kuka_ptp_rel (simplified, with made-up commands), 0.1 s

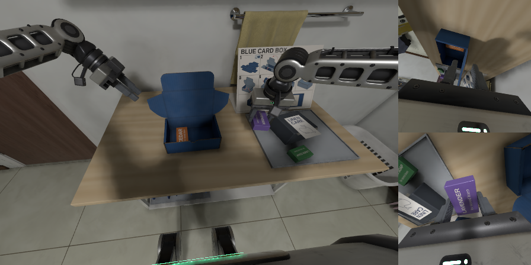R joints 103 56 -111 107 85 -74 62, 464 -268 131, 17 -4 -99, 19 98 -1, 54. L joints 96 38 -98 61 130 -79 -70, 559 176 201, -6 -57 -82, 100 0 -7, 33. Torso joints 363. Base. Head -6 49. Camera 118 -8 474, 66 -6 -75, -10 -100 0

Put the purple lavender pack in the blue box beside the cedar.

R: PTP_REL {A1 -0.11, A2 -5.06, A3 -0.46, A4 -1.91, A5 0.96, A6 1.36, A7 -0.11}
R: GRIP(50.7)
L: PTP_REL {A1 0.01, A2 0.04, A3 0.00, A4 0.06, A5 -0.01, A6 0.02, A7 0.02}
